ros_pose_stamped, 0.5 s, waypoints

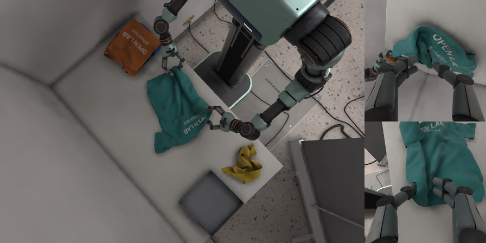R 279 -133 55, 27 69 -67, 95 -29 9, 30, tips 0 -24 145, 12 23 147, -12 23 147. L 313 147 92, 24 -73 -64, 78 54 -32, 30, tips 0 24 145, 12 -23 147, -12 -23 147. Base. Camera 518 179 1322, -7 -8 -99, -74 67 0
right_pose: {position: {x: 0.2791, y: -0.1331, z: 0.0551}, orientation: {x: -0.722, y: -0.558, z: -0.350, w: 0.211}}
right_gripper: {position: 0.0301}
right_thumb: {thumb_x: 0.0000, thumb_y: -0.0241, thumb_z: 0.1453}
right_index: {index_x: 0.0115, index_y: 0.0229, index_z: 0.1466}
right_middle: {middle_x: -0.0115, middle_y: 0.0233, middle_z: 0.1467}
left_pose: {position: {x: 0.3128, y: 0.1473, z: 0.0919}, orientation: {x: 0.359, y: 0.832, z: -0.315, w: 0.283}}
left_gripper: {position: 0.0302}
left_thumb: {thumb_x: 0.0000, thumb_y: 0.0241, thumb_z: 0.1454}
left_index: {index_x: 0.0115, index_y: -0.0232, index_z: 0.1468}
left_middle: {middle_x: -0.0115, middle_y: -0.0232, middle_z: 0.1469}
base: {forward: 0.0000, left: 0.0000, turn_left: 0.000}

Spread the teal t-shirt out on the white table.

right_pose: {position: {x: 0.2646, y: -0.1698, z: 0.0932}, orientation: {x: -0.736, y: -0.552, z: -0.338, w: 0.199}}
right_gripper: {position: 0.0300}
right_thumb: {thumb_x: 0.0000, thumb_y: -0.0245, thumb_z: 0.1452}
right_index: {index_x: 0.0115, index_y: 0.0233, index_z: 0.1464}
right_middle: {middle_x: -0.0115, middle_y: 0.0239, middle_z: 0.1463}
left_pose: {position: {x: 0.3047, y: 0.1823, z: 0.1293}, orientation: {x: 0.301, y: 0.866, z: -0.304, w: 0.259}}
left_gripper: {position: 0.0288}
left_thumb: {thumb_x: 0.0000, thumb_y: 0.0241, thumb_z: 0.1457}
left_index: {index_x: 0.0115, index_y: -0.0228, index_z: 0.1468}
left_middle: {middle_x: -0.0115, middle_y: -0.0229, middle_z: 0.1468}
base: {forward: 0.0002, left: -0.0001, turn_left: 0.000}
